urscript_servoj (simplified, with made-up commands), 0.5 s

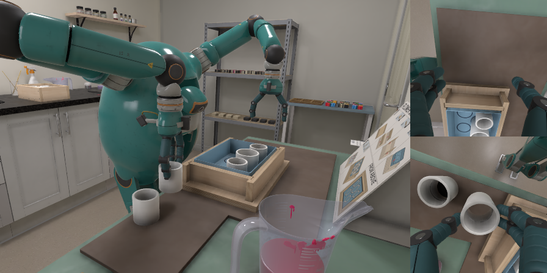R joints 65 100 -59 142 95 -77 -52, 278 -310 956, 0 0 -100, -36 93 0, 51, tips 0 -33 145, 12 35 146, -12 34 146. L joints 133 73 -124 123 -67 62 60, 371 218 1011, 0 0 -100, 100 0 0, 110, tips 0 64 146, 12 -63 147, -12 -63 147. Torso joints 481. Base. Camera 631 -789 1214, -46 84 -28, 87 48 3
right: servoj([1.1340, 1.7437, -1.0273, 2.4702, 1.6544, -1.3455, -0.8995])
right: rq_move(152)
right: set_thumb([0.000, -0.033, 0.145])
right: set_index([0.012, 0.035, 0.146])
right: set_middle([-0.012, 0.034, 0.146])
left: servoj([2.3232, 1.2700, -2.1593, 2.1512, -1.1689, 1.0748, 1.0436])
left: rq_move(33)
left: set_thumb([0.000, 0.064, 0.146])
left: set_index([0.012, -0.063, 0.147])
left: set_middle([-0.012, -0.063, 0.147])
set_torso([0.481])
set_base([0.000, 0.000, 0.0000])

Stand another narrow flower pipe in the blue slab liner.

right: servoj([1.4266, 1.5710, -0.9638, 2.4374, 1.8763, -1.5640, -0.6392])
right: rq_move(183)
right: set_thumb([0.000, -0.012, 0.140])
right: set_index([0.012, 0.018, 0.144])
right: set_middle([-0.012, 0.017, 0.143])
left: servoj([2.3309, 1.2753, -2.1581, 2.1547, -1.1691, 1.0786, 1.0453])
left: rq_move(32)
left: set_thumb([0.000, 0.064, 0.145])
set_torso([0.480])
